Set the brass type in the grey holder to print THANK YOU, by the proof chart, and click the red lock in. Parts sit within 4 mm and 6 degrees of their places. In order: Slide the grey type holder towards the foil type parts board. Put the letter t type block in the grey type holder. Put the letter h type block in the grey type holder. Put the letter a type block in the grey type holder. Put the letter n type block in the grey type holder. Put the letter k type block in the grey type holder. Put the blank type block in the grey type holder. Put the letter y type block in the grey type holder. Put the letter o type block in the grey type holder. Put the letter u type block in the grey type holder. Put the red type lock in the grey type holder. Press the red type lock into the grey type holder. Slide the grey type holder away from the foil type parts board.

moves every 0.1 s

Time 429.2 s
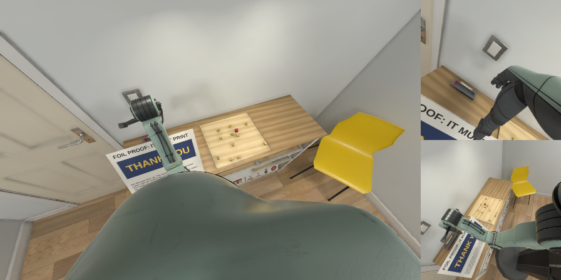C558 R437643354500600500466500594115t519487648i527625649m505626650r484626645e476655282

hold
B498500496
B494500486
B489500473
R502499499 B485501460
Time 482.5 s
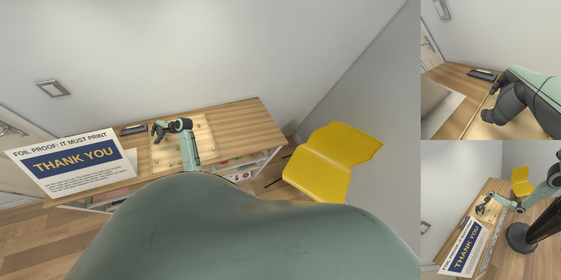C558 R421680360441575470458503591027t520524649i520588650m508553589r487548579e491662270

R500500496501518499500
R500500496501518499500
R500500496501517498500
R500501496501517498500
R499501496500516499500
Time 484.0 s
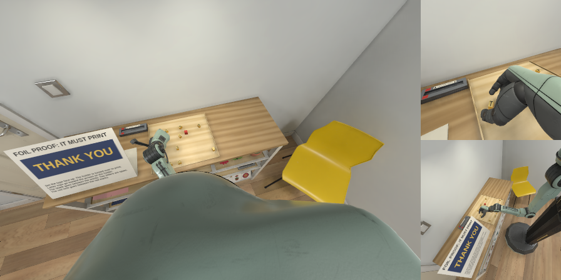C558 R420683357445579525543501590027t520524649i520588650m508552589r487548579e493666248

R499511499499504499500
R500508499500502500500
hold
hold
hold
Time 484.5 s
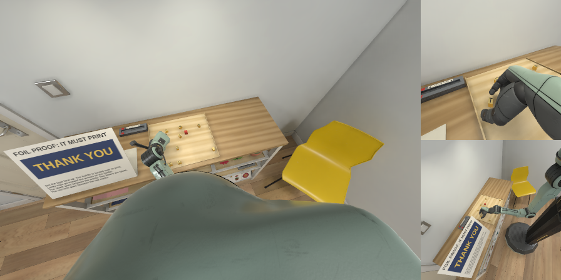C558 R420687356446580527547502588027t520524649i520588650m508552589r487548579e493666248

R504504506500498500500t500502500i500498500
R506509510500495500500t500505500i500494500
R505511508500496500500
R503511504500498500500t500504500i500494500
R501508501t500504500i501494500
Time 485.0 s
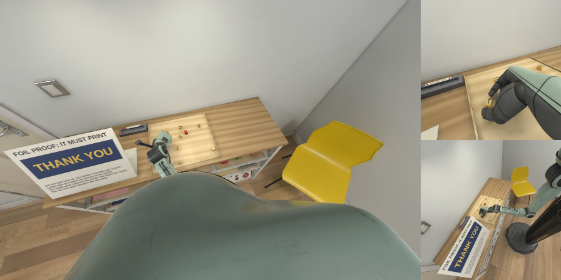C558 R422691359445580524542502591019t520529649i520582650m508552589r487548579e493666248

R500505500t500504500i501494500
R500502500500500500500t500504500i501494500
R500501500t500504500i500494500
Rt500504500i500494500
Rt499504500i500494500
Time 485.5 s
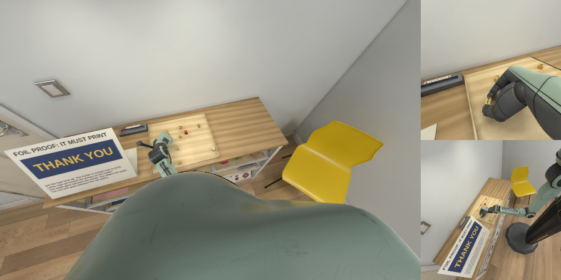C558 R422693359445580524542502591009t520535649i521572651m508552589r487548579e493666248

R500499500t499500500i500497500
R500495500t500504499i501495498m500500499
R500490500t501507498i501493497m500500496r500500496
R499485500i501494498
R498481502500499500500t501508498i501493498m500500496
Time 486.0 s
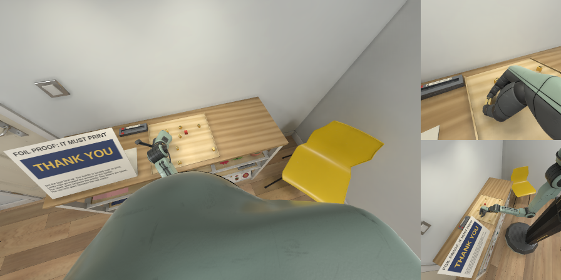C558 R422689359445580524542502591007t519536649i521570650m508553586r487548576e493666249

R491479511499493500500m500500496r500500497
R483481521497488500500m500500496r500500497
R477487527496485501500m500500496r500500497
R475493530496484501500m500500496r500501497
R474496530496483500500
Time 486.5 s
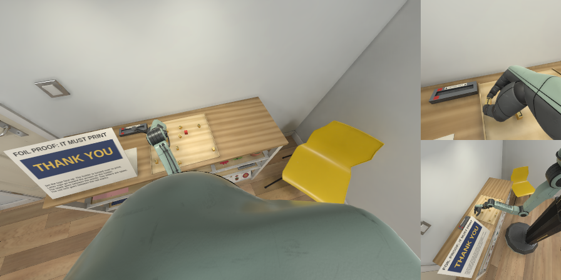C558 R412681370441580507521507598007t519536648i521571650m508553580r487549572e485662265

R474497529496483500500
R476498528497485500500m500501499r500502498
R477500526497487500500
R479503524498488500500
R481504521498489500500
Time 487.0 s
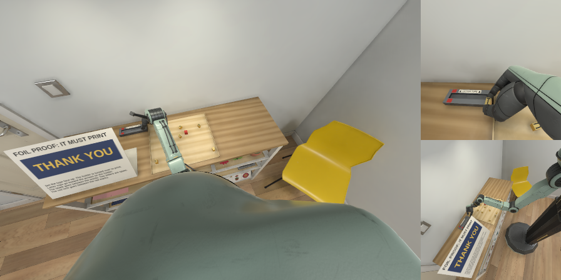C558 R399680384442580484492514599007t519536648i521571650m508554578r487551569e475652288

R484505517498492500500
R487506514499495500500
R491508510500497500500
R494508506
R497505503
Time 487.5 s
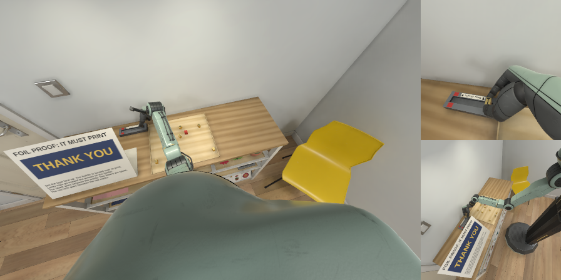C558 R392684391444580477482516597007t519536648i521571650m508554578r487551569e471644298

hold
R500500500
hold
R500501500
R500505501
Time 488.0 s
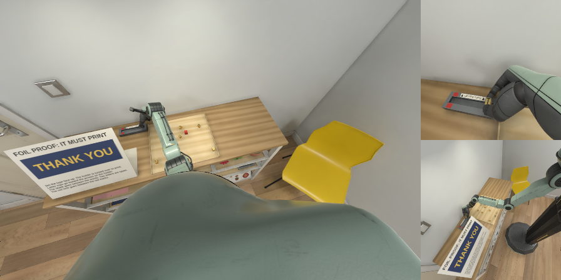C558 R392685391444580477482516597007t519536648i521571650m508554578r487551569e471644298

R500509502499501501500
R501509502
R501507501500500500500
R500505500t502507499
R500502500
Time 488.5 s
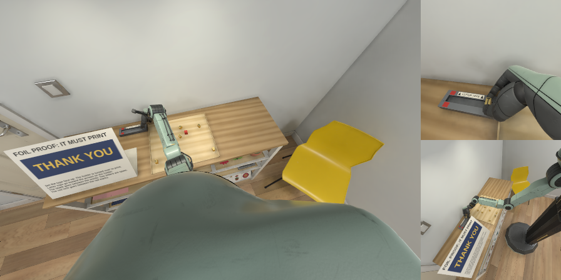C558 R392689392443579477483516597007t520536649i521571650m508554578r487551569e471644298

R500501500
R500501501
R500500501502500500500
R500500500504500501500
R501501499505500502500
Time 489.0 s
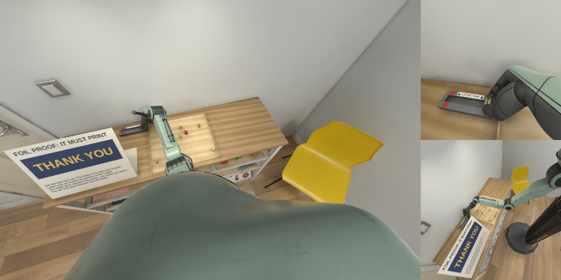C558 R392689392443579480483512598008t520535649i521570650m508554578r487551569e471645297

R502501499506500502500
R503502499507500502500
R502501498506500502500
hold
R500500500501501500500
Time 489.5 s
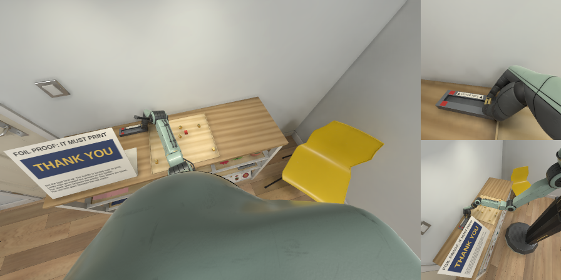C558 R393690392441579487482503598008t521535649i521570650m508554578r487551569e474649293

hold
hold
Rt501506499i501495499
R500499500t500502500i500498500
Rt500499500i500500499
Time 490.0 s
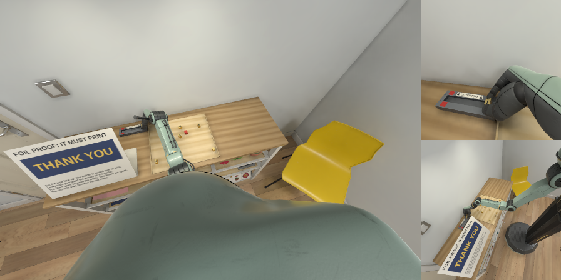C558 R393689392441580488483503599009t520535649i521571651m508554578r487551569e473649292

R500498500i500500499
R501494500t500499500i500501500
R501490499
R504487495500502500500t500497500i499503500
R507487489500505500500t500495500i499509500m500498504r500498504
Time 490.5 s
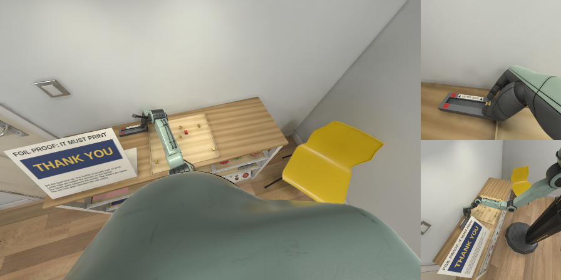C558 R394685390440580489486503599013t520532649i521573650m508554578r487551569e474650291

R511490483500509500500t500492500i499512500m500499506r500499506
R515493478500512499500t500491500i499512500m500501505r500499507
R517494476500513499500t499494499m500501505r500499506
R517495474500514499500t499498499m500500503r500499504
R518497473500515499500t500501500m499500503r500499503
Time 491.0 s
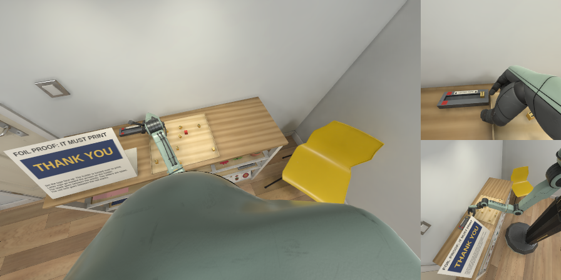C558 R403681378441580505510502599028t519523649i520587650m508553586r487549578e479658275

R519498472500515499500m499500502
R519499471500515499500t500501500m500500502
R519499471499515499500m500500502
R519499470499516499500m500500502
R520500469499517499500
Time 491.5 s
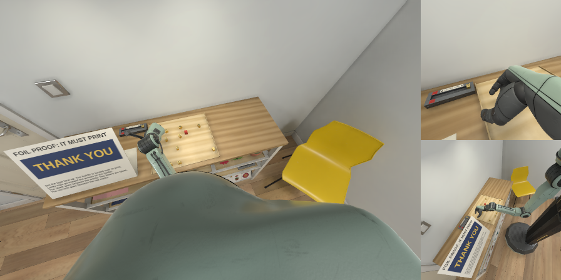C558 R415680362446581522540502592027t520524649i520588650m508553589r487548580e486664258

R521500468499517498500
R522501468499517498500
R522502468499517499500
R522502467499517499500
R522502466499517498500
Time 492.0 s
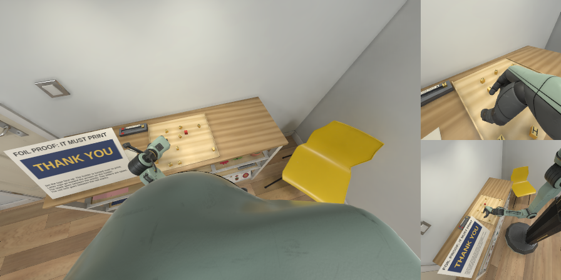C558 R428680345457582538568502573027t520524649i520588650m508553589r487548580e493666246

R522503466499517498500
R523505465499518499500
R523506465498517499500
R522508467498515499500
R520510471498513499500
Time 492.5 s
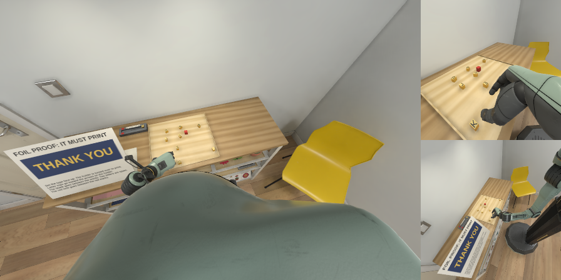C558 R441683326472583548587502549027t520524649i520588650m508553589r487548580e500666240

R515512478499508499500
R510512485499503499500
R505508493
hold
hold
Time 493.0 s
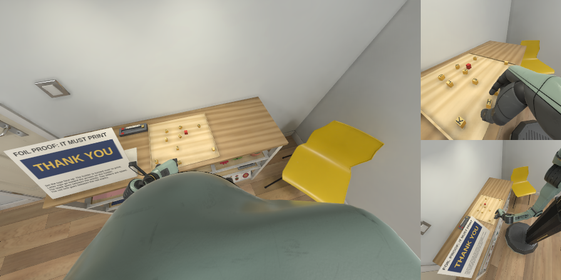C558 R445687321475584549590501544027t520524649i520588650m508553589r487548580e505666237

hold
R503505502t500504500i500496500
R506509503t500505500i500494500
R505511503t500505500i500494500
R503511502t500504500i501494500
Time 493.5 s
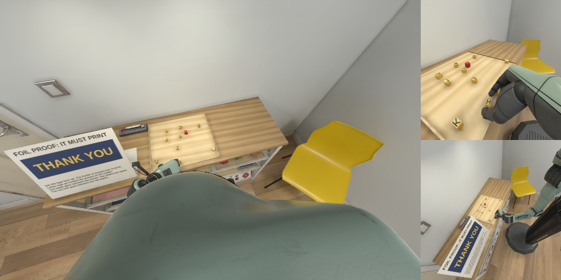C558 R447690322475584549590501544019t520530649i520582650m508553589r487548580e507666236

R502508501t499504500i500496500
R501505500t500501500
R500503500t500505499i500494499m500500498r500500498
Rt500502500i500500499m500499500r500500501
Ri500501500m500500501r500500501
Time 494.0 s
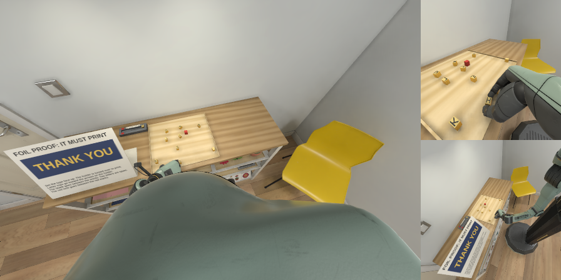C558 R447693322475584549590501544011t520534648i521577650m508552589r487548580e508666235

Rm500500501r500500501
Rt500501500i500500501
Rt500504500i500496500
Rt500505500i501494500
Rt500505500i501494500
Rt500505500i501494500
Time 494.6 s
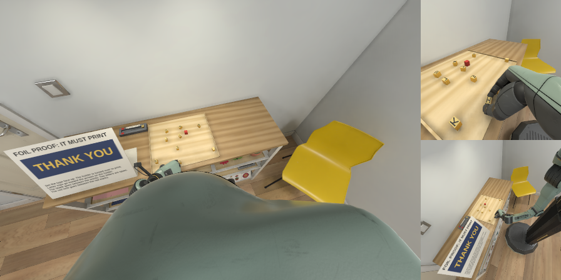C558 R447693322475584549590501544007t520537649i521574651m508553589r487548580e508666235

Rt500503499i500496499r500500499
Rt501506498i501493497m500500496r500500496
hold
R500499500t501509498i501492498m500500496r500500496
R500495500m500500496r500500497
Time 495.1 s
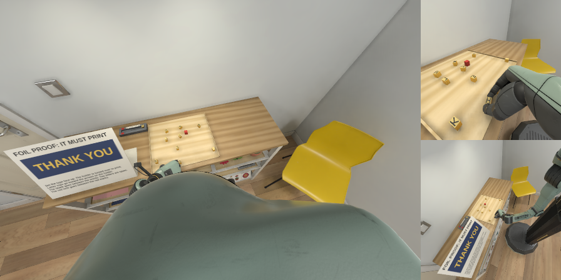C558 R447693322475584549590501544006t520538649i521573650m508553586r487548576e508666235

R500490500m500500496r500500497
R500485500m500500496r500500497
R498482502500499500500
R490482512500493500500m500500497r500501497
R483485523499487501500
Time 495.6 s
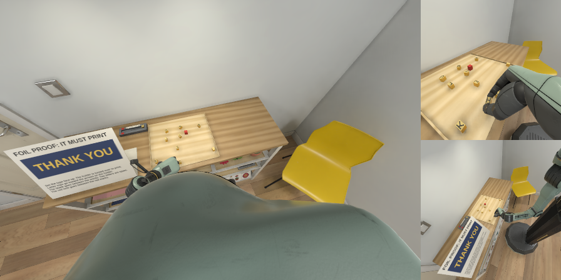C558 R445685325472584547587501548006t520538649i521573651m508553580r487549571e505666237

R478488528499483502500
R477492529499482502500m500500499r500502499
R477495530499483501500
R477497530499483501500
R476497530499482502500
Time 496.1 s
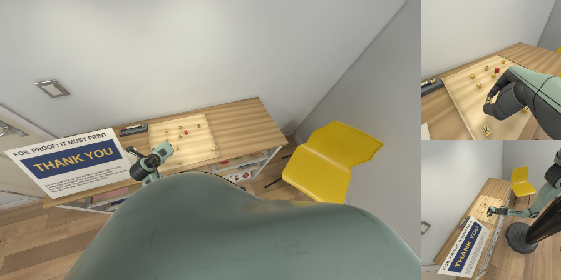C558 R432681340457584533567505574006t520538649i521573651m508553578r487551569e496666243

R476498531499482502500
R476498531499482501500
R475499531499482501500
R474499532499483501500
R474499532499483501500
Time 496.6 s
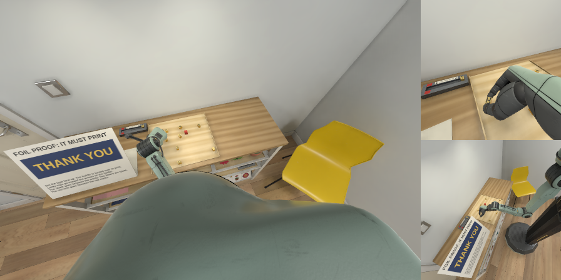C558 R417680357448584513538509592006t520538649i521573651m508553578r487551569e487664256

R474500532498482501500
R474501533498483501500
R474501533499483501500
R474501531499484501500
R476501529499486500500
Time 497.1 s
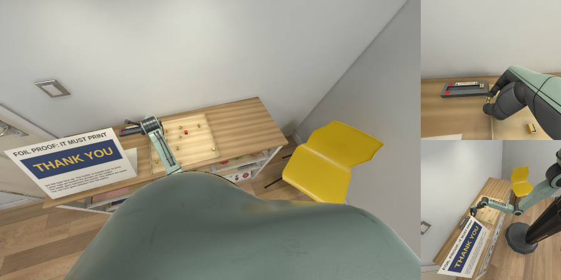C558 R403680374446584493506513599006t520538649i521573651m508553578r487551569e477657277

R478502526499487500500
R479503525499488500500
R481504522499490500500
R483504519499493500500
R486505515500495500500
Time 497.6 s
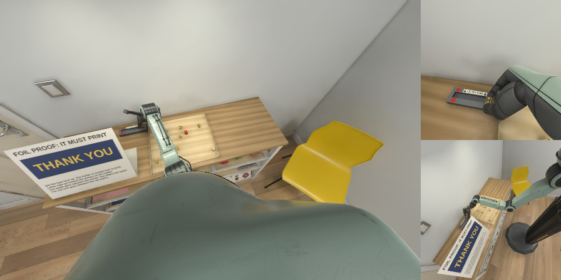C558 R392682386450584479485515598006t520538649i521573651m508553578r487551569e470646294

R490506511
R494507507500499500500
R496504504
hold
hold
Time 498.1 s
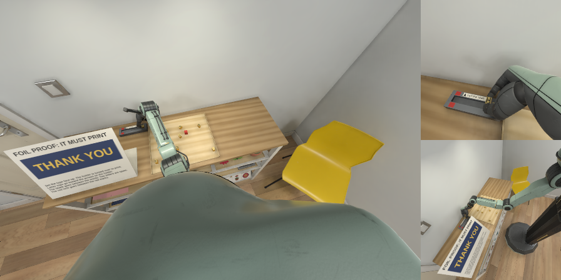C558 R389684390450584478482515597006t520538649i521573651m508553578r487551569e467642299

hold
R501505499500500501500
R501509500
R501510500
R501507501
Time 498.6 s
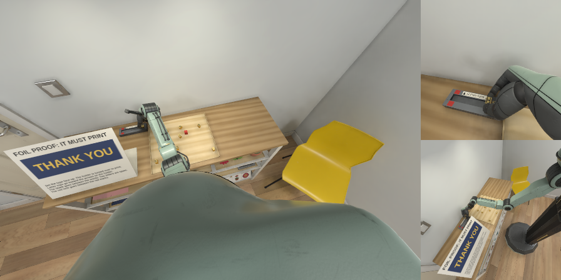C558 R389687390449583478482515597006t520538649i521573651m508553578r487551569e468643298

R501505500
R500503500
hold
R500500501501500500500
R500500501502500501500
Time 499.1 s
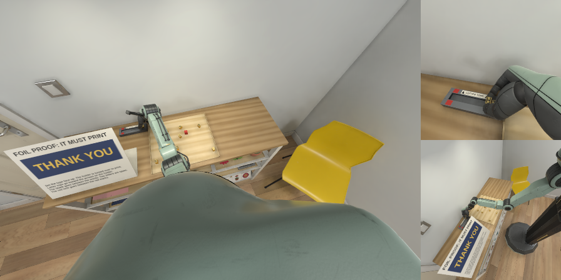C558 R389689390449583478482515597006t520538649i521573651m508553578r487551569e468643298

R500500500504500501500
R501501499505500501500
R502502499506500502500
R503502498507500502500
R503501498506500502500
